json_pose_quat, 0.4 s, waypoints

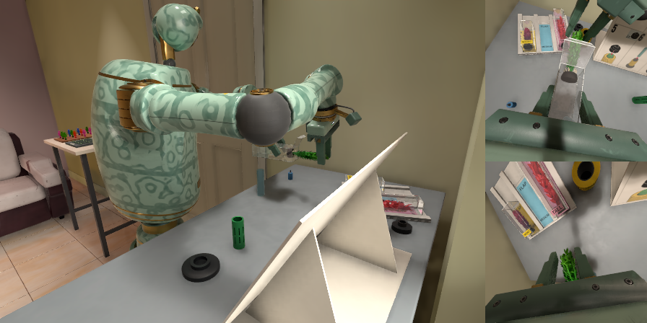R 548 -138 956, 13 22 -97, -60 -76 -25, 32. L 436 -48 957, 49 -38 -78, -62 -79 0, 44. Base. Camera 318 -856 1178, -1 95 -30, 100 -1 -4
{"right": {"position": [0.548, -0.138, 0.956], "rotation": [0.127, -0.937, 0.325, -0.024], "gripper": 0.032}, "left": {"position": [0.436, -0.048, 0.957], "rotation": [0.106, 0.892, -0.309, 0.313], "gripper": 0.044}, "base": [0.000, 0.000, 0.000]}

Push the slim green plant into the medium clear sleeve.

{"right": {"position": [0.508, -0.107, 0.954], "rotation": [0.127, -0.937, 0.324, -0.024], "gripper": 0.030}, "left": {"position": [0.436, -0.047, 0.957], "rotation": [0.107, 0.892, -0.308, 0.313], "gripper": 0.038}}
